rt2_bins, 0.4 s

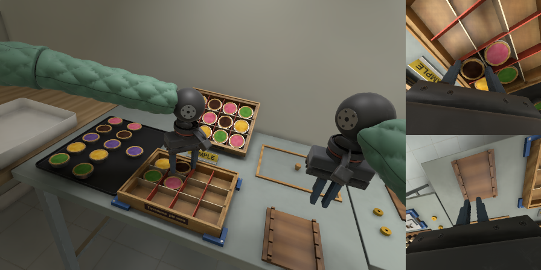R 432 -676 142, 0 0 -100, 36 93 0, 14. L 634 -371 45, 0 0 -100, -40 92 0, 56. Camera 82 -356 513, 84 -9 -53, -4 -99 11

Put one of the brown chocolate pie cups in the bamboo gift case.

0 128 128 128 128 128 128 222 129 128 128 128 128 128 116
